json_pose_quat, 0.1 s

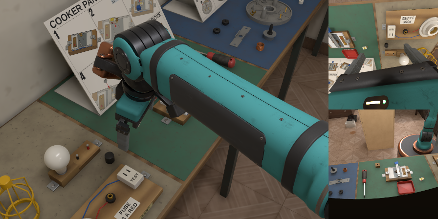R 515 -358 199, 15 -12 -98, 19 98 -9, 110. Camera 335 143 788, 16 -68 -72, -97 -23 0
{"arm": {"position": [0.515, -0.358, 0.199], "rotation": [0.080, 0.092, 0.991, -0.052], "gripper": 0.110}}

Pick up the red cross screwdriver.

{"arm": {"position": [0.496, -0.436, 0.187], "rotation": [0.102, 0.113, 0.986, -0.068], "gripper": 0.100}}
